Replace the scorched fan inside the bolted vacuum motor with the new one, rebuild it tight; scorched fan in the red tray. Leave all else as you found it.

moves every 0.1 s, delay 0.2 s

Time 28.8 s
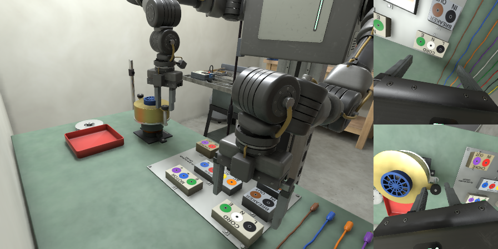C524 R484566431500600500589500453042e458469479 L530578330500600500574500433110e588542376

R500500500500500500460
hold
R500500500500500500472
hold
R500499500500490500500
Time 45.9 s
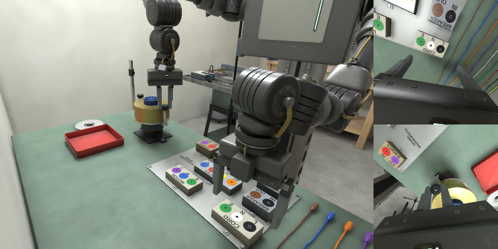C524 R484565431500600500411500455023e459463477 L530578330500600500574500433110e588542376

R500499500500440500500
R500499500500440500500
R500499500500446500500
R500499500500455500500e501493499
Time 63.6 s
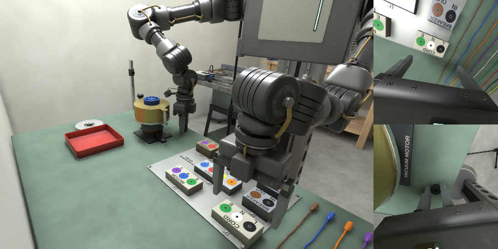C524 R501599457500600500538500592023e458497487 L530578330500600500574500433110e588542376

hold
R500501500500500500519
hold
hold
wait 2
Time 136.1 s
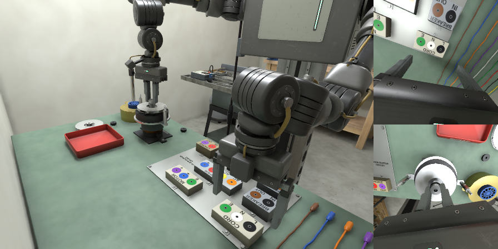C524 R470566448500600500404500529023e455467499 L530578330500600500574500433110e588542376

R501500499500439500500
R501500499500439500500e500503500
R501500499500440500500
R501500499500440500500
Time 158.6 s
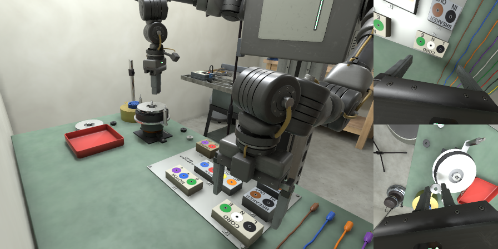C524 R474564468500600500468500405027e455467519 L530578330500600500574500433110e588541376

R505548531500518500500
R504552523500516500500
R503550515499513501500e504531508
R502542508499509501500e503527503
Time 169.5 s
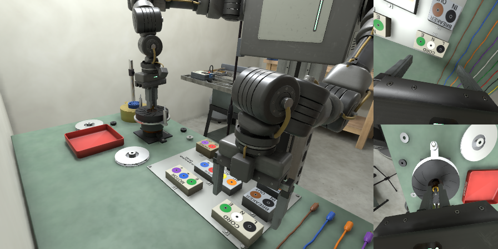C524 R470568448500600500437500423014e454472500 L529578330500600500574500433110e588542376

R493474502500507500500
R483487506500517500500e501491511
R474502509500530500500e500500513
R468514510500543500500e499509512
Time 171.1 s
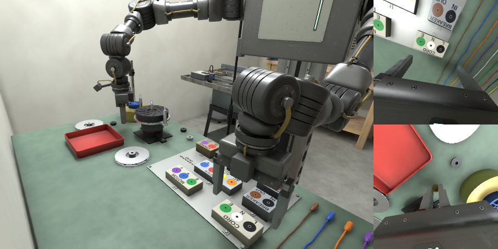C524 R439594458501600500481500598014e455492506 L529578330500600500574500433110e588541376

R500508499
R501503500500500500500
hold
hold
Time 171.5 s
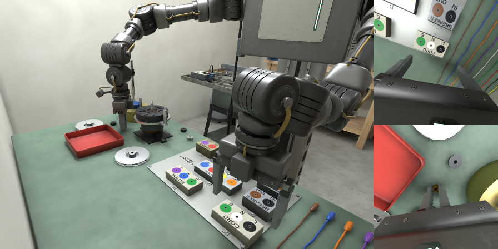C524 R439599458500600500490500600014e455495505 L530578330500600500574500433110e588541376

hold
R500501500500499500513
hold
hold
hold
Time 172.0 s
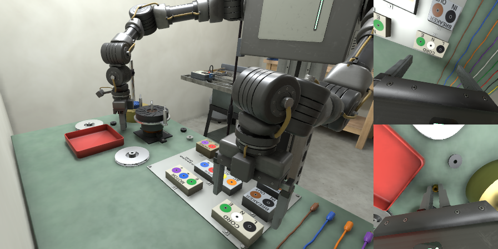C524 R439599458500600500490500599025e455495505 L530578330500600500574500433110e588541376

R500496500
R500490500
R501480500
R502468500
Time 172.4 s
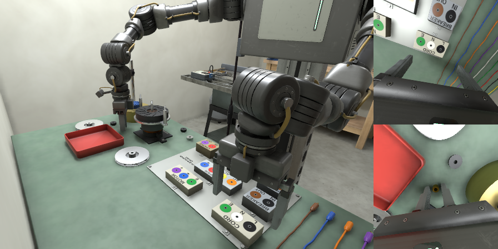C524 R439597458500600500490500599027e455494506 L529578330500600500574500433110e588541376

R506456498
R512449497
R519447494e498469506
R527451491e498465501
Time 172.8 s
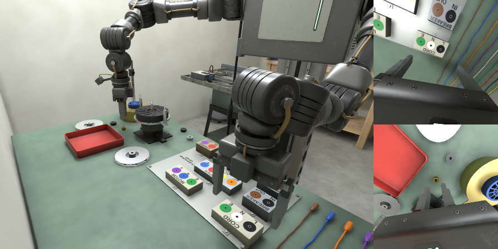C524 R441580457500600500490500599027e454485511 L529578330500600500574500433110e588541376

R536458488e500465493
R544467485e500468488
R547480485e501475480
R546496486e500489478
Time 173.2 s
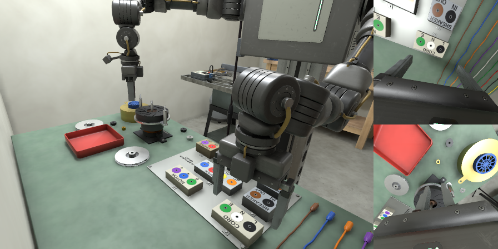C524 R455562453499600500490500599027e454471509 L530578330500600500574500433110e588541376

R535510489e500502478
R520522493
R507526498
R501522500
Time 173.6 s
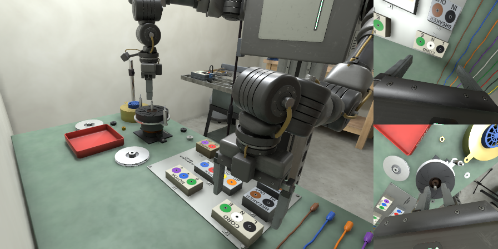C524 R470565448499600500490500599027e454470500 L530578330500600500574500433110e588541376

R500514500
R501506500
R501501500
hold
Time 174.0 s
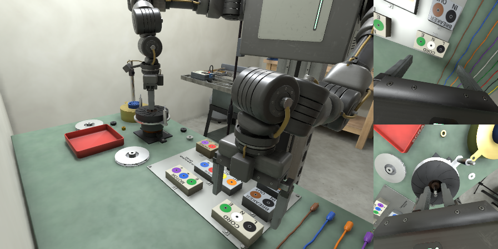C524 R470572448500600500490500599027e454475499 L529578330500600500574500433110e588541376

hold
R500500500500500500485
hold
hold
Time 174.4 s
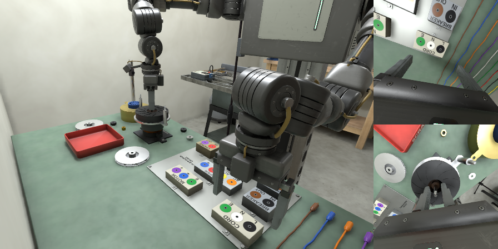C524 R470572448500600500490500599027e454475499 L529578330500600500574500433110e588541376

hold
hold
hold
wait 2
R500501500
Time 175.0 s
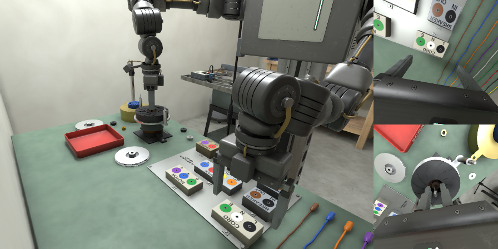C524 R470572448500600500490500599012e454475499 L530578330500600500574500433110e588541376

R500505500
R500507500
R500507500
R500505500
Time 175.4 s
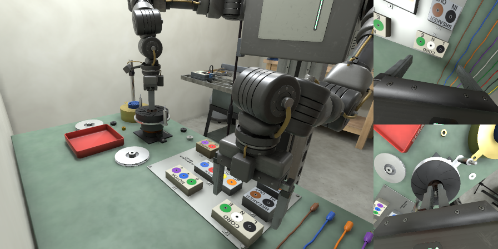C524 R470573448500600500490500599012e454476499 L530578330500600500574500433110e588541376

hold
hold
hold
R500500500500501500507
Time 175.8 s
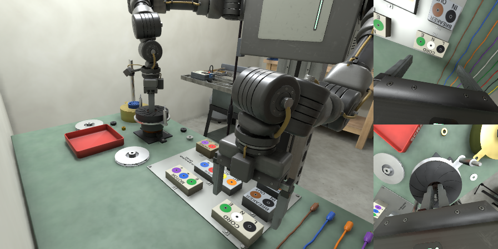C524 R470575448500600500489500599012e454477499 L530578330500600500574500433110e588541376

hold
hold
hold
R501497500
R501493500
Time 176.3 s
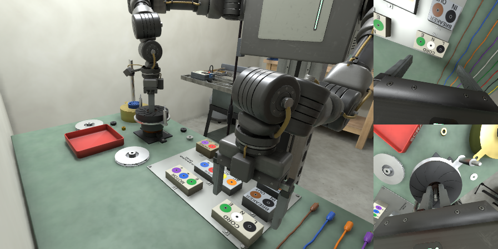C524 R470575448500600500490500600016e454477499 L530578330500600500574500433110e588541376

R500485500
R500476500
R501469500
R501466500
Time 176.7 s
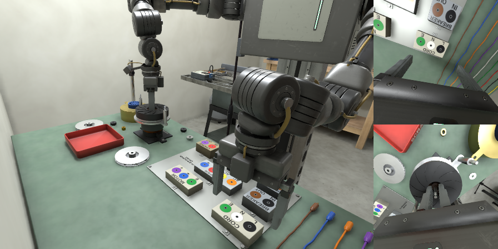C524 R470571448500600500490500600016e454473500 L529578330500600500574500433110e588541376

R499463495e503470500
R496461486e505464492
R493467473e506471479
R489479457e507483463
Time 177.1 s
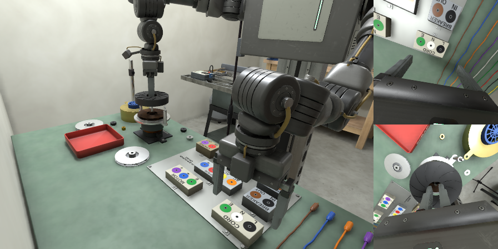C524 R470556447500600500490500600016e455462500 L529578330500600500574500433110e588541376

R486496448e507496454
R485513446e508508450
R486528450e509518450
R488539458e509527456
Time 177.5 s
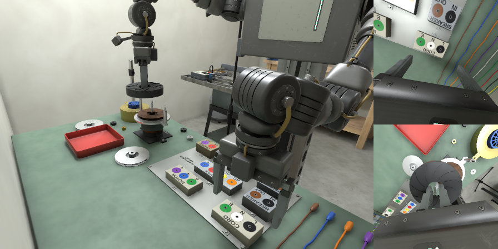C524 R465549429500600500490500600016e459459482 L530578330500600500574500433110e588541376

R490547466e509536462
R492553474
R494556481
R496558488
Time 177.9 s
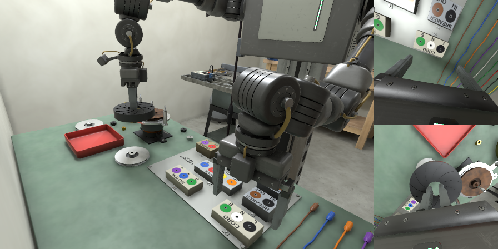C524 R460566411501600501490499600016e463472465 L530578330500600500574500433110e588542376

R498552494
R499541498
R500528500
R501517501
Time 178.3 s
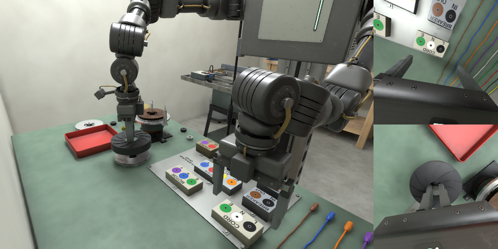C524 R459589406500600501490500600016e467488457 L529578330500600500574500433110e588542376

R500508501
R500503501
hold
hold
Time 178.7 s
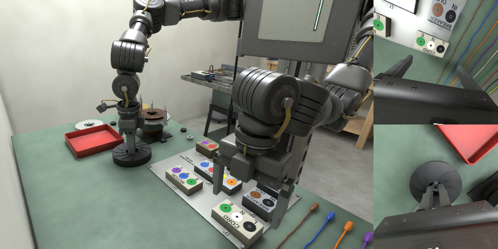C524 R459595406500600500490500600016e468491457 L530578330500600500574500433110e588542376

R500501500500499500494
hold
R500501500500500500494
hold
R500497500
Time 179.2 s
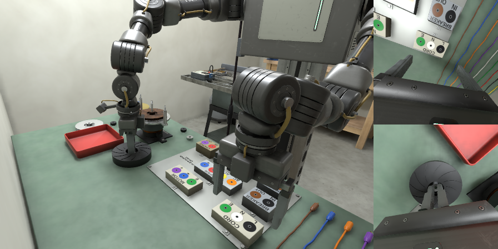C524 R459595406500600500490500599010e468491457 L530578330500600500574500433110e588542376

R501491501
R502482505
R503472512500500500503
R506465521
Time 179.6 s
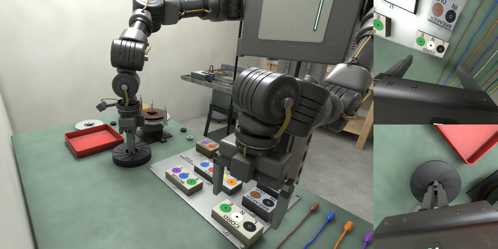C524 R459592407500600500490500599010e467489458 L530578330500600500574500433110e588542376

R508461531e482469534
R511462538e483469540
R512464542e484472545
R513467544e487477547
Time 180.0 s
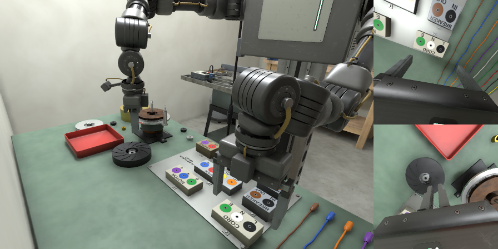C524 R462576419499600500490500599013e460476472 L529578330500600500574500433110e588541376

R513469546e490479547
R513475546e493484545
R512481543e496488540
R510491534e498494530
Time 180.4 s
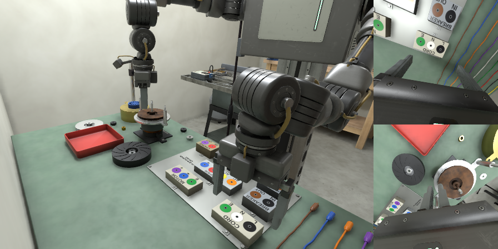C524 R467563438499600499490500599013e455468491 L529578330500600500574500433110e588541376

R507500522
R503505510
R501504503
hold
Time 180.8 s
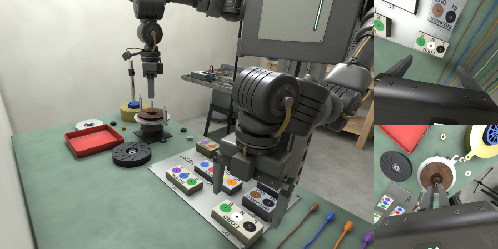C524 R470562448500600500490500599013e455467501 L530578330500600500574500433110e588542376

hold
hold
R500505500499500500527
R500512499
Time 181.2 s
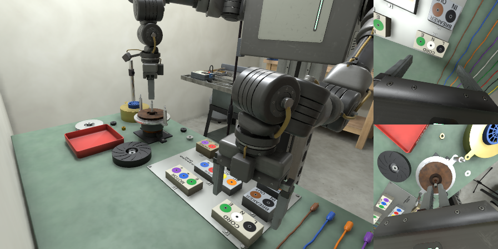C524 R470562448500600500490500599013e455467501 L530578330500600500574500433110e588542376

R500519500
R500523500
R500523500
R500520500
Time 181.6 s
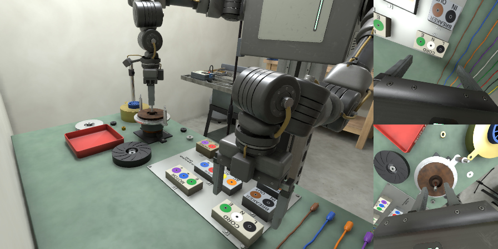C524 R470569448500600500490500599040e454472500 L530578330500600500574500433110e588542376

R500515500
R501509500
hold
R500501500
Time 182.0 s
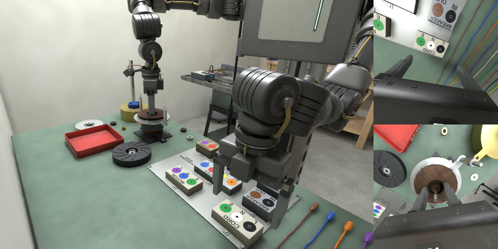C524 R470576448500600500490500599040e454476499 L530578330500600500574500433110e588542376

hold
hold
R500500500500500500460
hold
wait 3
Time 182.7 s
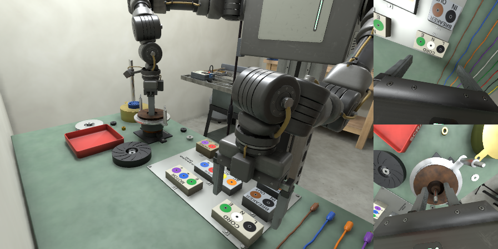C524 R470576448500600499490501599031e454477499 L530578330500600500574500433110e588542376

hold
R501498500
R501495500
R500489500
R500479500
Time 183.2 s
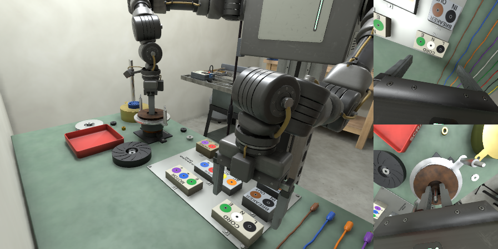C524 R470576448500600500490500599020e454476499 L529578330500600500574500433110e588542376

R500470500e501479504
R501464500
R498464499501500500500
R486471494
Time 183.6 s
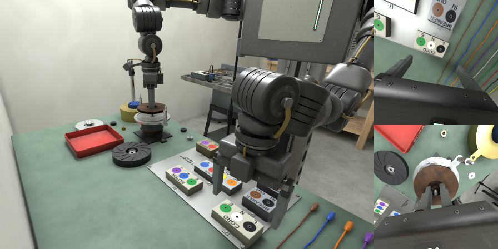C524 R470566448500600499490501599020e454469501 L529578330500600500574500433110e588541376

R472481489
R457496483
R448510479
R444520478e501510473
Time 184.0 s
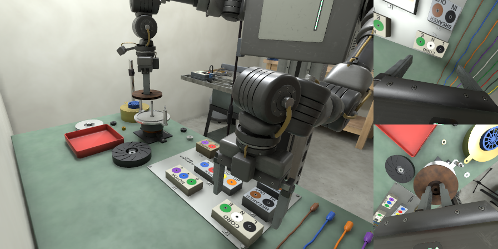C524 R462556445500600500490500599020e455464500 L530578330500600500574500433110e588541376

R446526479e502514469
R448531480e504521463
R452536481e506527459
R460542484
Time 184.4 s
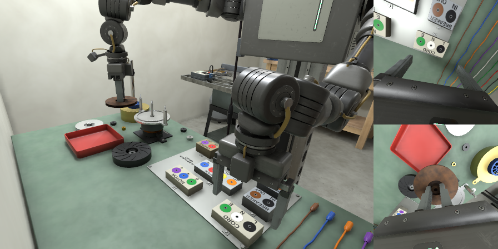C524 R439565435501600500490500599020e456471486 L529578330500600500574500433110e588541376

R468544487
R481536493
R492525497
R498513499
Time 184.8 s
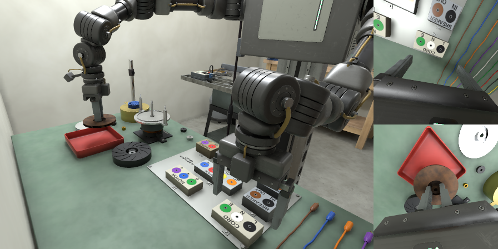C524 R424581429501600500490500599020e461485470 L529578330500600500574500433110e588541376

hold
hold
hold
hold
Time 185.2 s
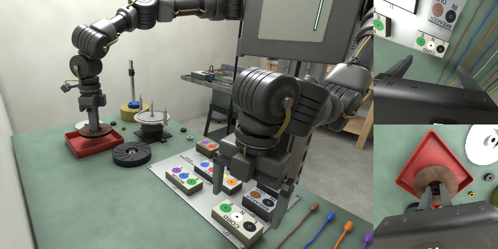C524 R423586429500600500490500599020e462488469 L530578330500600500574500433110e588541376

hold
R501506501
R501513501
R500520500
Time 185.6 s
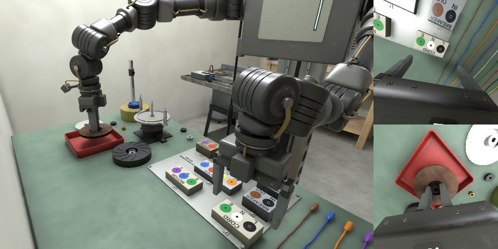C524 R423586429500600500490500599020e462488468 L529578330500600500574500433110e588541376

R499522499
R500518500
R501511500
hold
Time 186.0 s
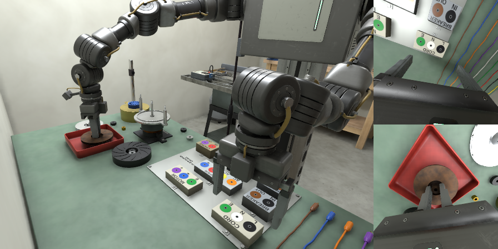C524 R423595429500600500490500599020e464495465 L529578330500600500574500433110e588541376

hold
R500500500
hold
R500500500500500500520
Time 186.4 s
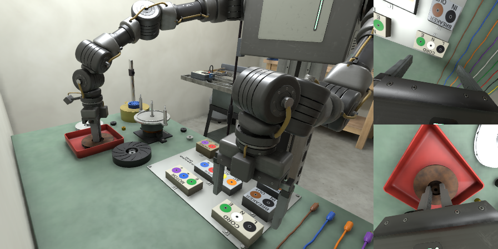C524 R423596429500600500490500599020e465496465 L530578330500600500574500433110e588541376

hold
hold
R500500500
R500499500
R500495500
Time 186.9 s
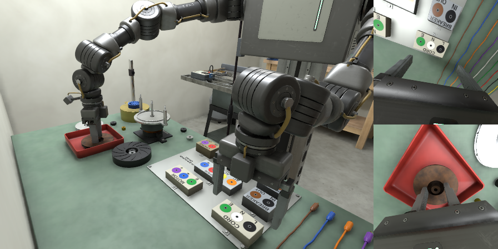C524 R423597429500600500490500599040e465496465 L530578330500600500574500433110e588541376

R499489502
R493483512500500501500
R485480524500500502500
R477482536499500504500
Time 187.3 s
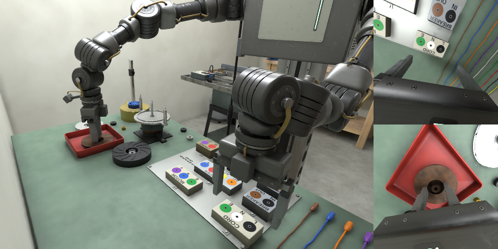C524 R422594429500600500490500599040e463493468 L530578330500600500574500433110e588541376

R471486544499500505500
R469492547499500506500
R469497547500500507500
R472504544500500507500
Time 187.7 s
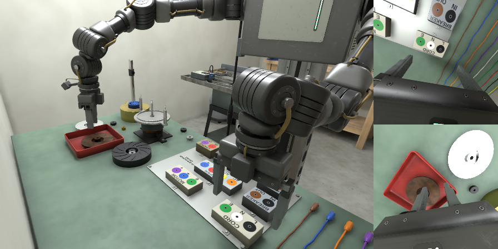C524 R412587445494600499490500599040e457487484 L530578330500600500574500433110e588541376

R475508538499500506500e496509527
R483511525499500504500e500514518
R491511513500500503500
R497507504
